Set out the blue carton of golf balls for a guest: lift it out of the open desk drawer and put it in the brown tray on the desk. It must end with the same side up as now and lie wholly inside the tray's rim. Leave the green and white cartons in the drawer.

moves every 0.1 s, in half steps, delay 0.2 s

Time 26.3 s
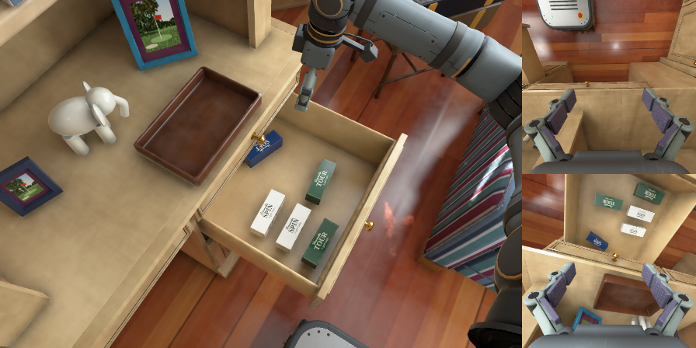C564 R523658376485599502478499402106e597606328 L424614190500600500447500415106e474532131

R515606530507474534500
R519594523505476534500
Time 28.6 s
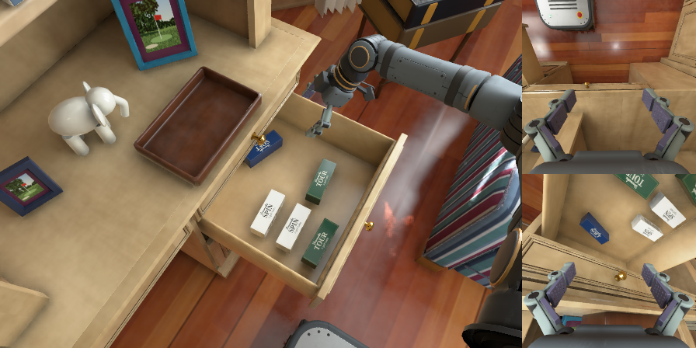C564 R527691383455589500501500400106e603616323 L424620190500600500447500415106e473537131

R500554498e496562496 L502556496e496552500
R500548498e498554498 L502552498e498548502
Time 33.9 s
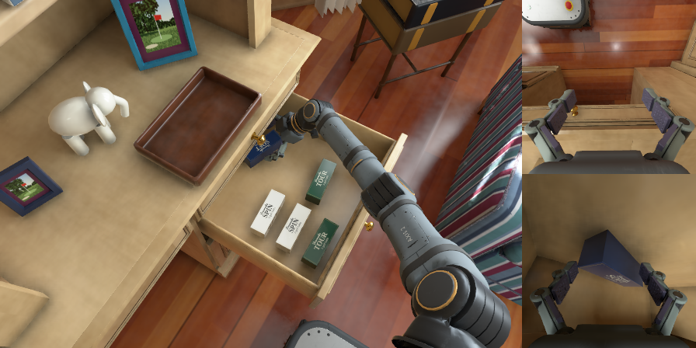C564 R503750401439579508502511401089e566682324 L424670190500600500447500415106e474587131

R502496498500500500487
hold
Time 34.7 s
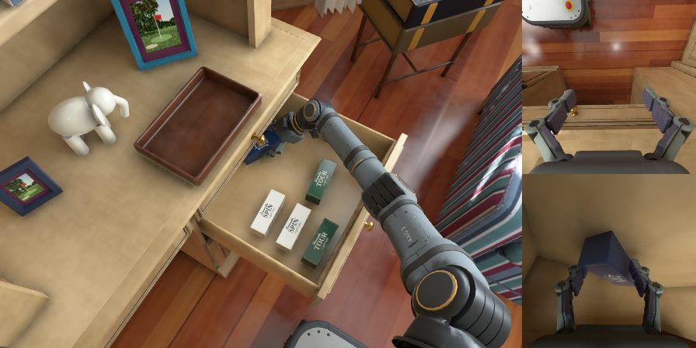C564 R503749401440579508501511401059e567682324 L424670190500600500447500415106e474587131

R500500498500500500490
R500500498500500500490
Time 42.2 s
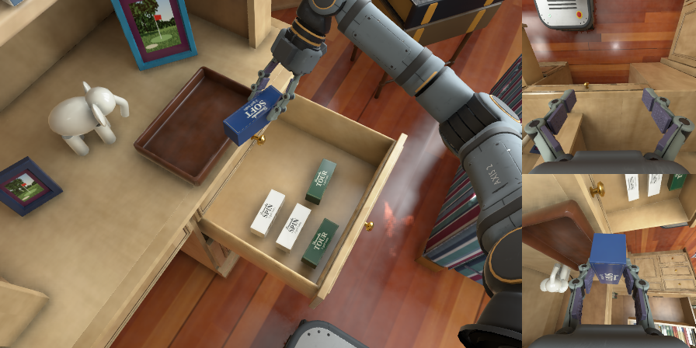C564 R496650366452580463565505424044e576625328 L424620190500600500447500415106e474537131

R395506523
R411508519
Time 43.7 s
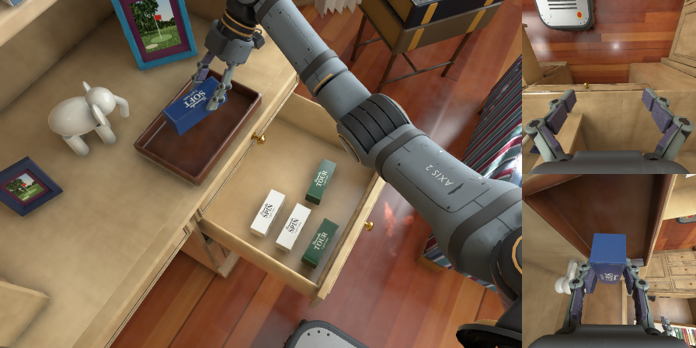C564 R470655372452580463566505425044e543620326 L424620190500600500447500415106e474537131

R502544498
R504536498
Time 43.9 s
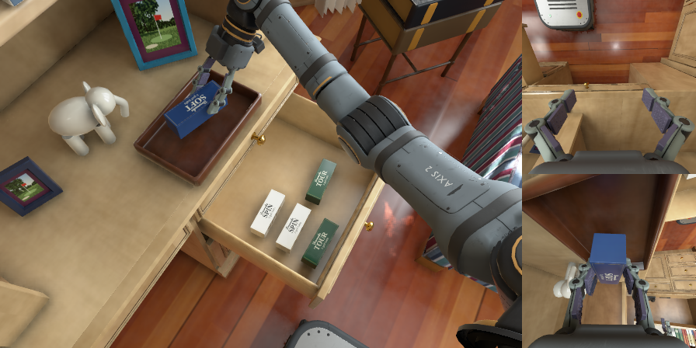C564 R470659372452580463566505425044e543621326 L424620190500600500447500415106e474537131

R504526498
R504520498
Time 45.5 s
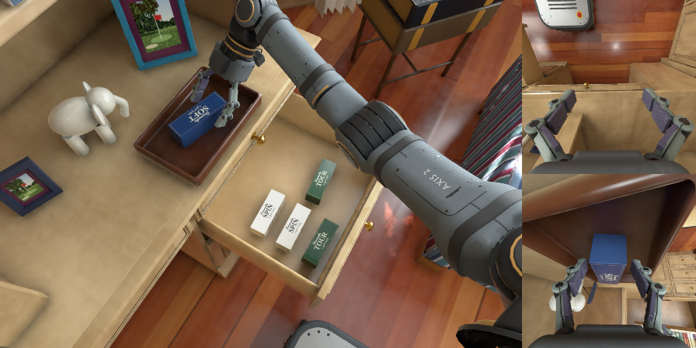C564 R470665372452580464566505425074e543622325 L424620190500600500447500415106e474537131

R508418492
R517404481
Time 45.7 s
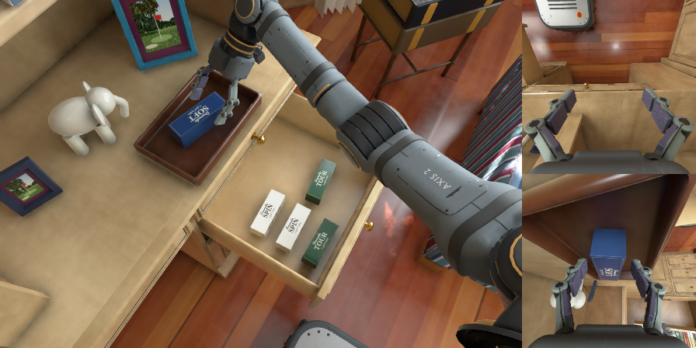C564 R470660372452580464565505425074e543622325 L424620190500600500447500415106e474537131

R523398473
R529406469
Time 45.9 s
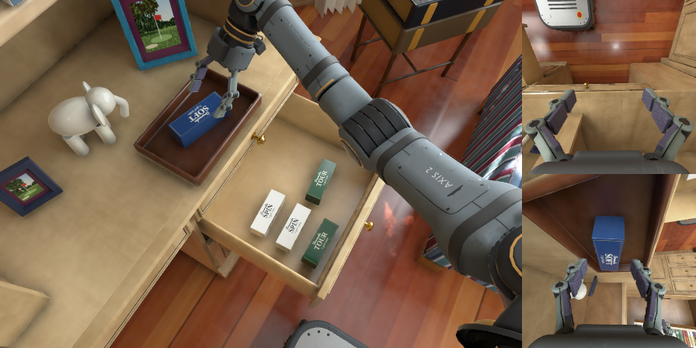C564 R472649370452580464565506424074e545622326 L424620190500600500447500415106e474537131

R529420467
R525440473
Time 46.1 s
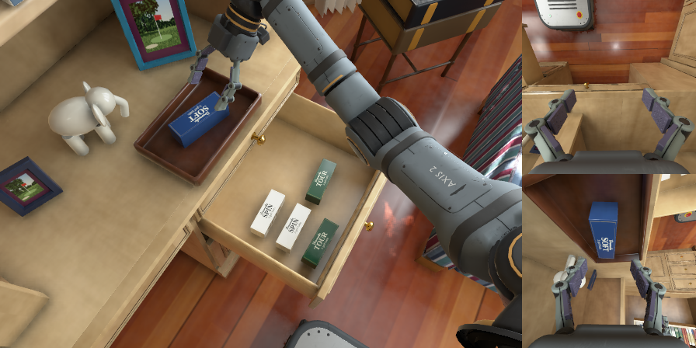C564 R474643368452580465565506424074e548622327 L424620190500600500447500415106e474537131

R517458479
R510476488
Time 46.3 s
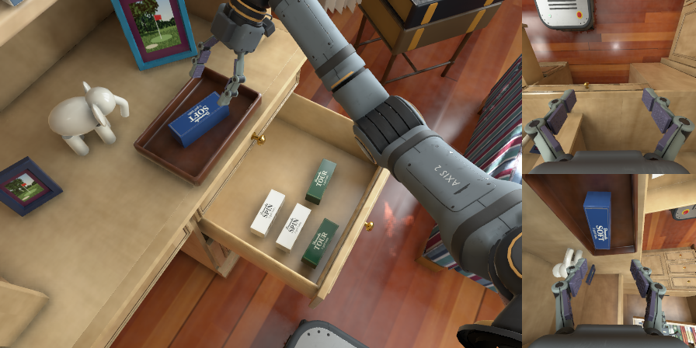C564 R476636365452580465565506424074e551622328 L424620190500600500447500415106e474537131

hold
hold
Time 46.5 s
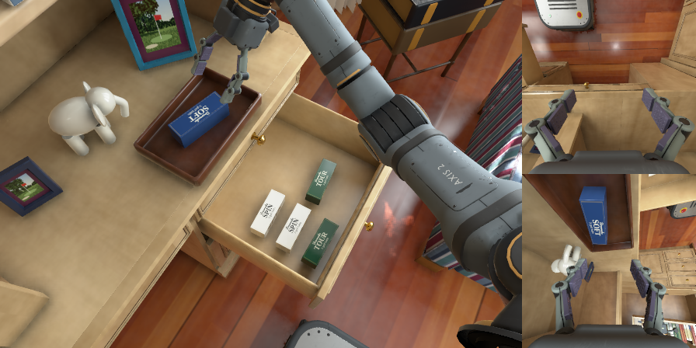C564 R477634365452580464565506424074e552622328 L424620190500600500447500415106e474537131

hold
hold
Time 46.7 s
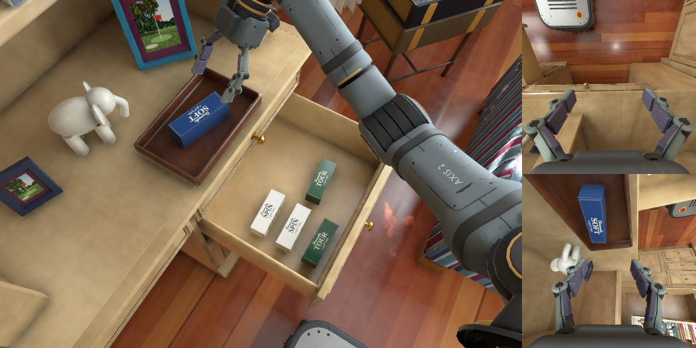C564 R477634365452580464565505425074e552622328 L424620190500600500447500415106e474537131

hold
hold
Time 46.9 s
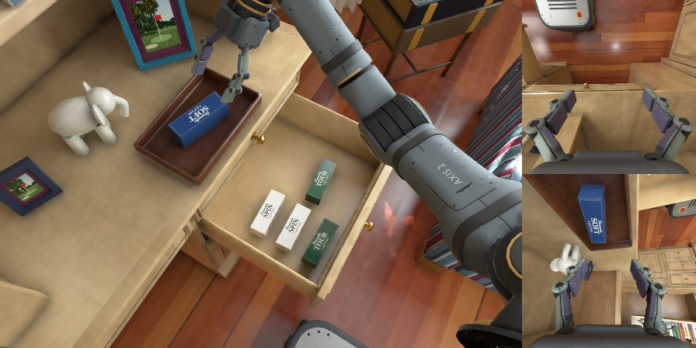C564 R477634365452580464566505425074e552622328 L424620190500600500447500415106e474537131

hold
hold
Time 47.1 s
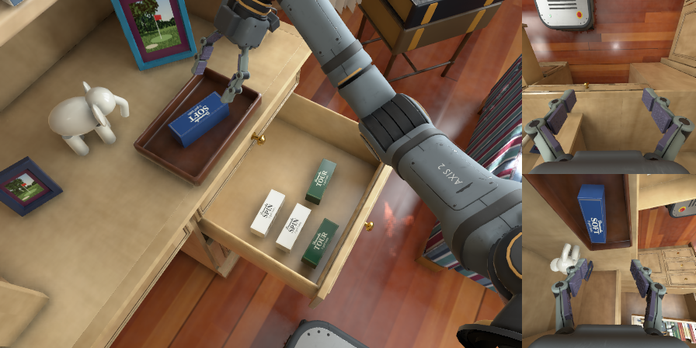C564 R477634365452580464566505425074e552622328 L424620190500600500447500415106e474537131

hold
hold
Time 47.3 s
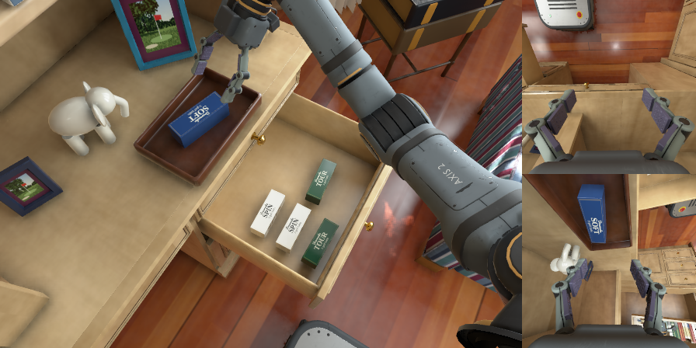C564 R477634365452580464566505425074e552622328 L424620190500600500447500415106e474537131

done
